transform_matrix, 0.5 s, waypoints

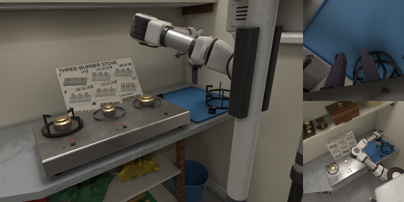R 668 -167 978, -1 0 -100, 87 -49 -1, 26. Base. Camera -146 518 1269, 83 -44 -35, -48 -87 -6
matrix: 0.493 0.870 -0.006 0.668 0.870 -0.493 0.004 -0.167 0.001 -0.007 -1.000 0.978; gripper: 0.026
base: 0.000 0.000 0.000

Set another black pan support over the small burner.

matrix: 0.653 0.758 -0.003 0.674 0.758 -0.653 0.005 -0.268 0.002 -0.005 -1.000 0.961
